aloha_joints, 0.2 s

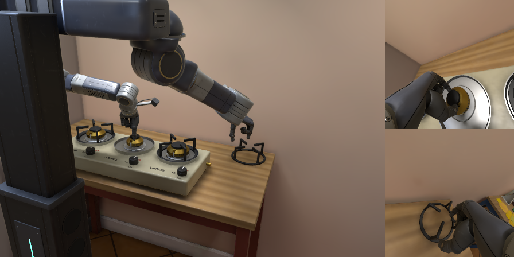R joints 30 60 -77 48 23 -66 76, 664 -317 108, 0 0 -100, 70 -72 0, 42, tips 15 8 124, 15 86 125, 6 44 74, -10 40 66, -22 39 60. L joints 27 59 -105 101 22 -96 111, 445 93 131, 0 0 -100, -86 -50 0, 21, tips 15 -23 124, 16 -71 125, 6 -45 63, -10 -43 56, -22 -42 51. Torso joints 696. Base. Camera -564 -544 637, 87 32 -37, 36 -93 3
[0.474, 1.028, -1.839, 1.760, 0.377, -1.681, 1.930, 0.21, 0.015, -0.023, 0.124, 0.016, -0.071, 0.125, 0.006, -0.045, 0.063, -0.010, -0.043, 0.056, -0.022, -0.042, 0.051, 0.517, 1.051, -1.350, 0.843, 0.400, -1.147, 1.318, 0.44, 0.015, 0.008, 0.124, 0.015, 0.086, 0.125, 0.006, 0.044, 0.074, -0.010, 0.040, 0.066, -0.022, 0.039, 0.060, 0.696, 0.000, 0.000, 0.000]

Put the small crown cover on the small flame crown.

[0.473, 1.028, -1.838, 1.759, 0.377, -1.680, 1.931, 0.20, 0.015, -0.021, 0.125, 0.016, -0.072, 0.125, 0.006, -0.045, 0.063, -0.010, -0.043, 0.056, -0.021, -0.042, 0.051, 0.499, 1.033, -1.350, 0.801, 0.388, -1.112, 1.326, 0.30, 0.015, 0.016, 0.124, 0.016, 0.078, 0.125, 0.006, 0.044, 0.073, -0.010, 0.040, 0.065, -0.021, 0.039, 0.059, 0.696, 0.000, 0.000, 0.000]
